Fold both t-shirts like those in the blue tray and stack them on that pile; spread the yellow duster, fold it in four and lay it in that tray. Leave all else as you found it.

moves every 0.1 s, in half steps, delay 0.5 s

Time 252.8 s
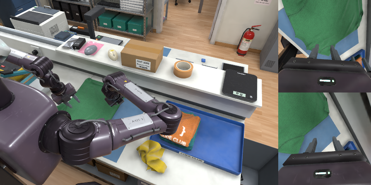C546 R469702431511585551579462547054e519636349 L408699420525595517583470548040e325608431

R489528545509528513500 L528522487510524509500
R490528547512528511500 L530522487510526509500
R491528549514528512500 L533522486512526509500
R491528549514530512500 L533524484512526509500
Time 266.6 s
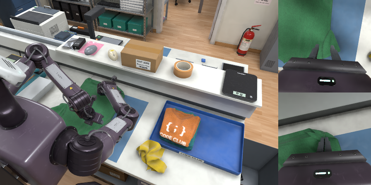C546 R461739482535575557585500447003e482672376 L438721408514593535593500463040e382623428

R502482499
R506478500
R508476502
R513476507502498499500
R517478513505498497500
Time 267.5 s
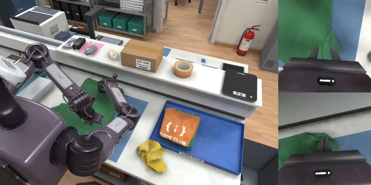C546 R463735482535575557585500447003e483672376 L438721408514593535593500463040e382623428

R522512518
R521514516
R518516511
R513516507
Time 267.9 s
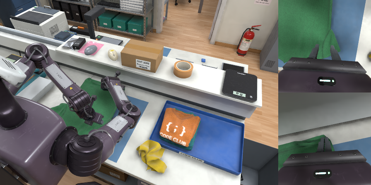C546 R468732487536572559585500448003e484669377 L438721408514593535593500463040e382623428

R509516504
R508514502
hold
hold
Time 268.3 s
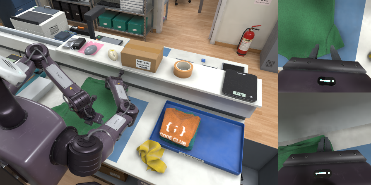C546 R474735492536572559585500448003e482668379 L438721408514593535593500463040e382623428

hold
hold
R499498498
hold
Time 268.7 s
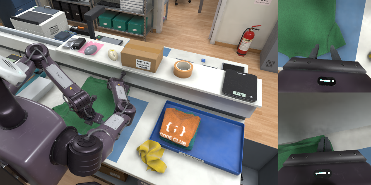C546 R476739493536572559585500448003e479669380 L438721408514593535593500463040e382623428

hold
hold
hold
hold
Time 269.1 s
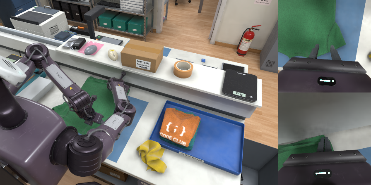C546 R476738493536572559585500448003e479669380 L438721408514593535593500463040e382623428

hold
R499498496500500500506
hold
R500498498500500500512
hold
R499496498
hold
R499498496500500500508
hold
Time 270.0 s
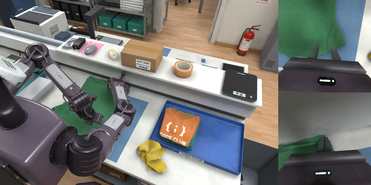C546 R476739493536572559585500448003e479669380 L438721408514593535593500463040e382623428

hold
hold
hold
hold
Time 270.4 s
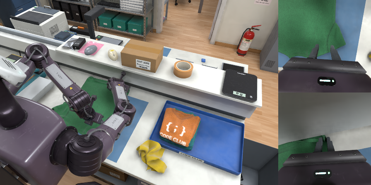C546 R476738493536572559585500448021e479669380 L438721408514593535593500463040e382623428

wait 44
R500496498500500500504
R502492499
R502488500500500500508
R502484500e494488507
R499480496e501488504
R496476491e508492500
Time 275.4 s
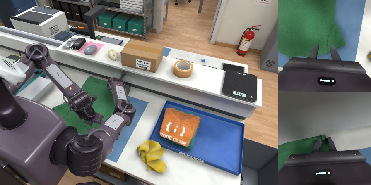C546 R476739493536572559585500448023e479669380 L438721408514593535593500463040e382623428

R491474485
R488472481
R487474478
R487478480
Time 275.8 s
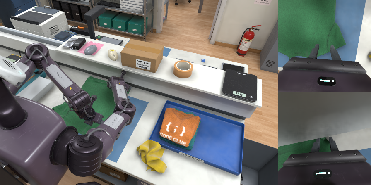C546 R476737494536572559585500448031e479667380 L438721408514593535593500463040e382623428

R489484487
R496492493
hold
hold
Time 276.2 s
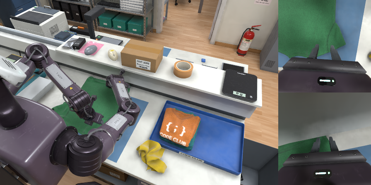C546 R475731491536572559585500448031e483667379 L438721408514593535593500463040e382623428

hold
R500500500502496500500 L513506497498498500500e512494493
R502502500502492500503 L529512499e527484482
R506506501502488499500 L541516500498498501500e538480475
R506508501500486498500 L546518499e539492475
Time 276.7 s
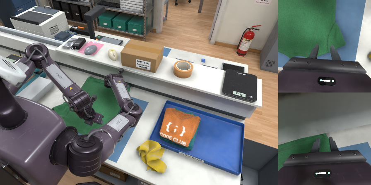C546 R473728489536572559585500448031e486667378 L438721408514593535593500463040e382623428

R508508502500486500500 L546520499498498501500e537506478
R504510501502486500500 L543524501
R501512502502488499500 L541524500498498500500
R501512502502490499500 L535522501
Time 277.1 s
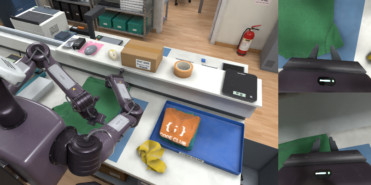C546 R473729489534572561587500451031e487667377 L443723408513593534593500464040e385621426

R502512500 L521522499498500500500
R500512498500496500500 L511520499
R498512500 L504518499
R496512499 L499520498
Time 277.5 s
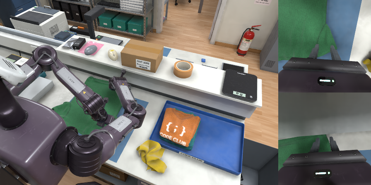C546 R475732490527571565592500461034e490666375 L453729409512594533594500465040e394622421

R497512497 L496520499
R497512497 L498518500
R499512498 L499518498
R499512498 L497516497
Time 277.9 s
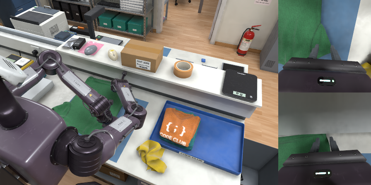C546 R476735491525570567594500465034e491667375 L458733409512594532594500466040e398626419

R499510498 L498512500
R499506498 L498508500
R499502498
L496504499
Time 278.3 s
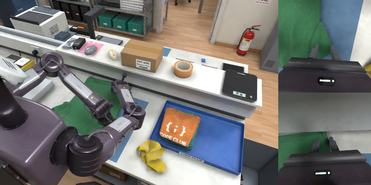C546 R475738491524570567594500465034e489668375 L458738409512594532594500466040e399629418

hold
hold
R496500499500500500490 L494502500500500502490
R494500499 L492502500500500502490
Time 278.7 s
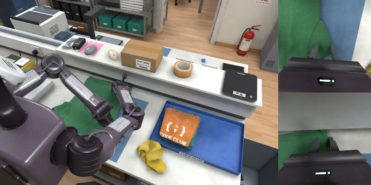C546 R476740491525570567594500465034e488669375 L458740409512594532594500466040e400631418

R494500500 L489504501500500500490
R492500500 L489502501
R492500500498500500490 L489502503501500502490
R494500500498500500490 L489502503501500502490
R494500500500500500491e487494509 L489502501500500502490
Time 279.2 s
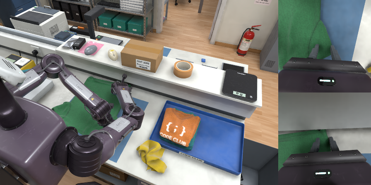C546 R476740491525570567594501465033e488669375 L458740409512594532594500466040e399631418

L489502501500500502490
R494500499500500500497 L489502503
R494500500 L489502503502500500490
R494500500 L489502503502500500490
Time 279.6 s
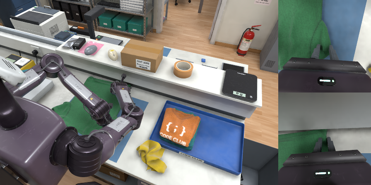C546 R474740491524571567594501465014e487669375 L457740409512594532594499465030e399630419

R494500500 L489502503500498502490
hold
L494504500500500500494
R496500499 L496504499500500500494
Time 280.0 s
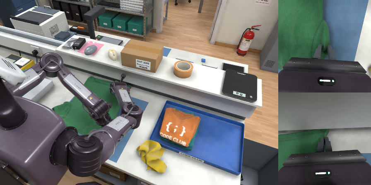C546 R473740492524570567594501465005e487669376 L455740410512594532594500465021e398630419

L496502499
hold
hold
hold
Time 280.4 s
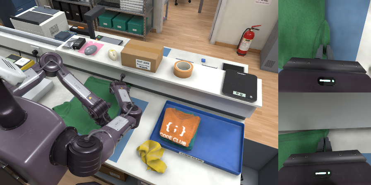C546 R473740492525570567594501465005e486669376 L454740410512594532594500466012e397630420

R496492499 L494490500
R494486499499500498500 L491478502
R494476500 L489466501498500500500
R492472500 L487458501
R492472500500500498500 L485456502499500498500
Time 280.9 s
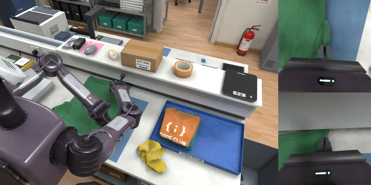C546 R473740492525570567594501465005e486669377 L454740410512594532594499466006e397630420

R492472500 L480460505497500497500
R487474503499500498500 L475460508496500499500
R483476504 L466462510
R478480505 L460466512496500499500
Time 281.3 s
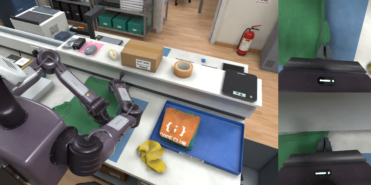C546 R472737492525571566594499465004e486668377 L453735411512594531594499466006e395627421

R478482505500500498500 L455472515
R476486506 L453482515496502499500
R475490508499500498500 L450490516496502499500
R478496507499500496500 L450496518496500499500
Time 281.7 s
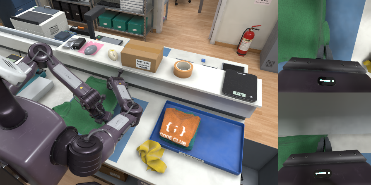C546 R470732493526570566594498465004e486666378 L449727412513595529594497466006e388620424

R474496506 L450498518
R476500504 L450504516498500500500
R476504504499500498500 L451512514497500497500
R478510505 L455522513497500497500
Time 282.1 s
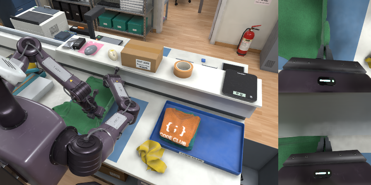C546 R465729495526570566594497465004e483665379 L440721416514595526594496466006e376615428

R480514505 L460530512496500499500
R487516503500500498500 L469532509496500499500e484496500
R489516501 L478534505e511472490
R492518498500500498500e463498509 L485536502498500500500e528470487
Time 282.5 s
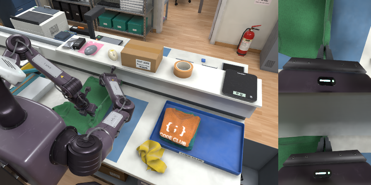C546 R460728497528570566594495465004e478665382 L429721420515596524594494466006e364614431

R495520497499500498500 L487538503496500499500e532478490
R496514499 L489534503e529488493
R497514497 L491526502e522496495
L496512499e513500497
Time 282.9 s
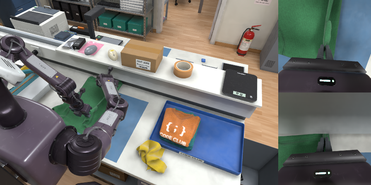C546 R456732499529570565594493465004e471665384 L419729423517596521594491466006e355616433

L500502498e504500499
R501498494 Le500502502
hold
hold
